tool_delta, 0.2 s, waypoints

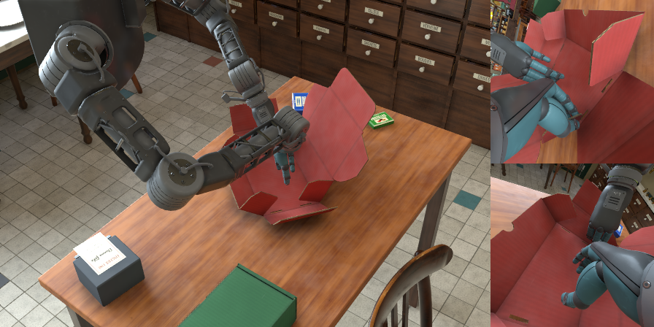R 60 1060 1193, 10 97 -21, -14 22 96, 62, tips 15 20 124, 21 104 123, 2 90 128, -13 74 121. L 47 1071 1359, 40 88 27, -23 -19 95, 0, tips 15 -38 123, 22 -51 124, 5 -51 124, -12 -51 120. Base. Camera 1914, -3 65 76, 100 5 0

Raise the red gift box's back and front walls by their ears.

R512464466494481492482t500500500i500473503m502485497r500500500 L512498505499501500500t504473488i497515493m500508497r500501499 B500500500
